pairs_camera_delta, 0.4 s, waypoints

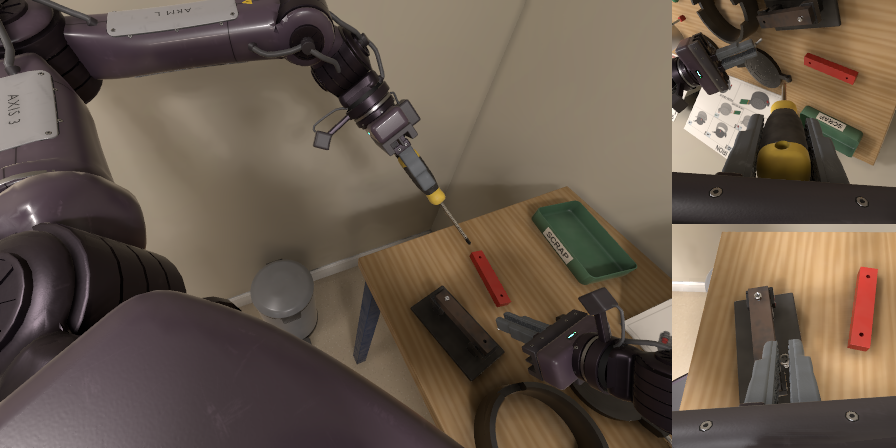R 288 164 524, -34 -6 94, 87 -39 29, 8. L 135 -73 497, 62 71 32, -5 -37 93, 33. Base. Camera 1506, 0 -59 -81

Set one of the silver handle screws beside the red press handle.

R: position x=+59 y=-22 z=+43 rotation rx=-0.2 ry=+8.2 rz=+10.6 grip=-7 | L: position x=+0 y=+0 z=+0 grip=-32 | base forward=+0 left=+0 turn_left=+0.0
